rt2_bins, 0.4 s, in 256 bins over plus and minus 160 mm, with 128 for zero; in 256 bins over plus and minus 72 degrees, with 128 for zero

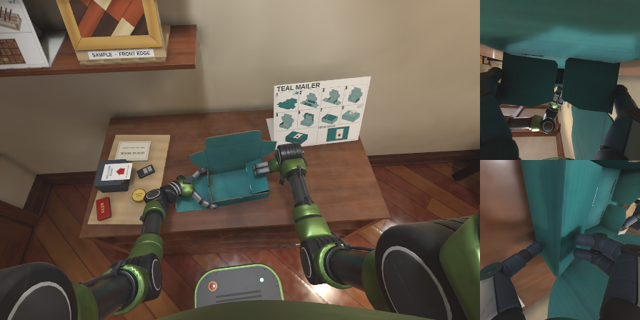R 535 -146 63, 16 58 -80, -19 81 56, 43, tips 0 -34 136, 12 27 130, -12 26 130. L 503 61 41, 3 -91 -41, 100 4 0, 126, tips 0 89 136, 12 -88 138, -12 -91 136. Base. Camera 99 -7 960, 49 -6 -87, -11 -99 0

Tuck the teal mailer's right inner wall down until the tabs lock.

0 130 128 110 104 126 122 174 128 129 128 128 127 128 128 127 128 128 128 128 128 128 128 0 128 128 128 128 128 128 128 127 128 128 128 128
